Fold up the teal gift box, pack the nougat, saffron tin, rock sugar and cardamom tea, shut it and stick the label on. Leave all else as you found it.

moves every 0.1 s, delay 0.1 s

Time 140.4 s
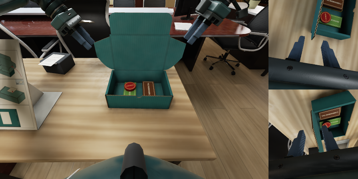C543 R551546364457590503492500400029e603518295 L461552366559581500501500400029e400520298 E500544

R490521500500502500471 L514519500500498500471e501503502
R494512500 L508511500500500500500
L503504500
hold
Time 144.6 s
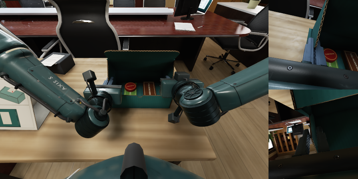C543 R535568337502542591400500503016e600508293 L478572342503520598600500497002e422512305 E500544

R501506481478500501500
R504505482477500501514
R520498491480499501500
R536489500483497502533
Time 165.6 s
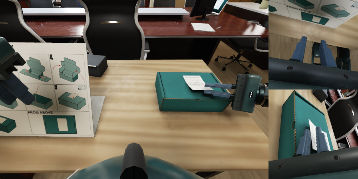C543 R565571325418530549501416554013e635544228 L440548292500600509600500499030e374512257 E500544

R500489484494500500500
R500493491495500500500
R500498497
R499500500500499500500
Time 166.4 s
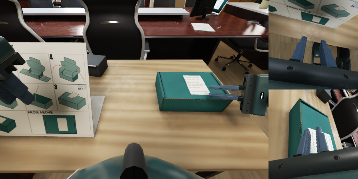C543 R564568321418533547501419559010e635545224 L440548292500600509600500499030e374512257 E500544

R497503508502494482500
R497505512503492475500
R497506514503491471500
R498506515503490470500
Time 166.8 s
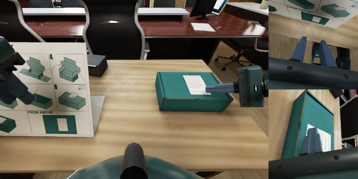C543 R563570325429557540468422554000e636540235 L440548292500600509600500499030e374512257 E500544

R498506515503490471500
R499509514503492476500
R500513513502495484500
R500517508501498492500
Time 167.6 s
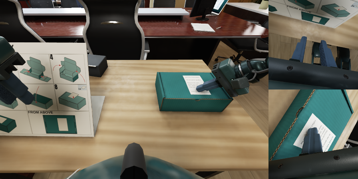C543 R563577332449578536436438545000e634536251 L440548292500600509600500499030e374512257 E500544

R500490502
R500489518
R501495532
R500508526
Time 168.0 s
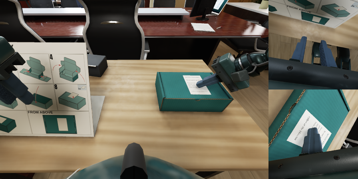C543 R563574339450579535435439545000e632533257 L440548292500600509600500499030e374512257 E500544

R500515510
R500512500
R501506499
R501498499
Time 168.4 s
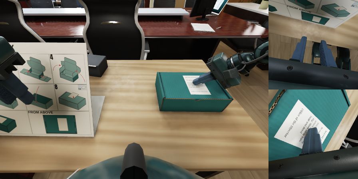C543 R563577342449578536436438545000e632534259 L440548292500600509600500499030e374512257 E500544

R501491502
R501489518
R500495532e490492525
R500508525e492495519
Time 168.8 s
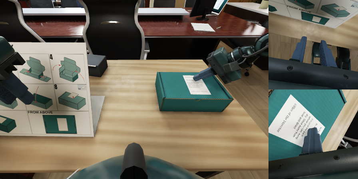C543 R563574348450579535435439545000e630532264 L440548292500600509600500499030e374512257 E500544

R501515509e497500507
R501512500
hold
hold
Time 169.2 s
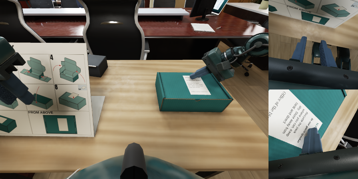C543 R563577351449578536436438545000e629532266 L440548292500600509600500499030e374512257 E500544

hold
hold
R501491499
R505473497498500499540
R517458488500500500540
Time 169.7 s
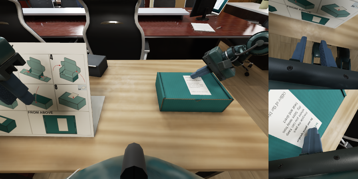C543 R563572350450579535435439545000e629531265 L440548292500600509600500499030e374512257 E500544

R530458477500500500540
R540463470500500500540
R543468468500500500533
R538475471
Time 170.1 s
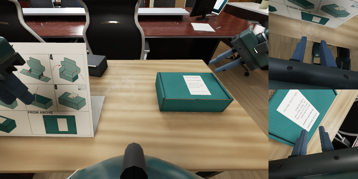C543 R579556339450579536436438545035e633532252 L440548292500600509600500499030e374512257 E500544

R529482478
R516490488
hold
hold
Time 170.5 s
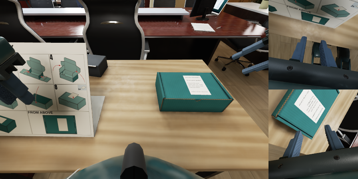C543 R586551333450579536436438545050e635534246 L440548292500600509600500499030e374512257 E500544

hold
hold
hold
hold
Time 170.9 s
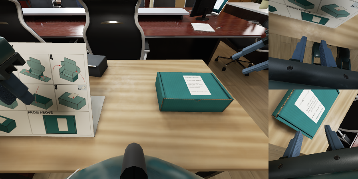C543 R586551333450579536435438545050e635534246 L440548292500600509600500499030e374512257 E500544

hold
hold
hold
hold
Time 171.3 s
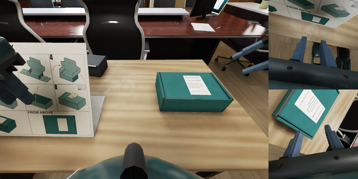C543 R586551333450579536435438545050e635534246 L440548292500600509600500499030e374512257 E500544

done
